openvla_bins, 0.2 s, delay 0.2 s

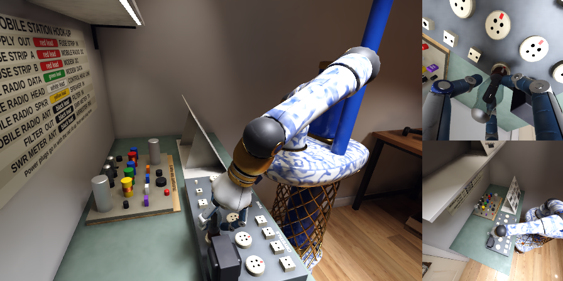R 8 195 509, -35 80 49, 19 57 -80, 37, tips 0 -28 146, 22 12 143, -25 12 146. Base. Camera 497, 3 -92 -40

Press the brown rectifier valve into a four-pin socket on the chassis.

123 96 122 128 127 126 64 128 128 128 127 127 128 128 128 128 128 128 128
